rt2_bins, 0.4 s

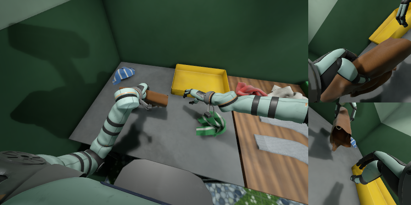R 528 -58 882, 21 31 -93, 53 76 37, 31, tips 13 18 104, 18 62 105, 4 61 105. L 471 164 932, 31 0 -95, -95 1 -31, 32, tips 12 -9 105, 19 -53 106, 4 -53 106. Base. Head 14 49. Camera 121 19 1382, 56 16 -81, 25 -97 -3

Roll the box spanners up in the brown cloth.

0 128 128 128 128 128 128 156 128 128 128 128 128 128 128 128 128 128 128 128 128 128 128 201 128 128 128 128 128 128 128 128 128 128 128 128 128 128
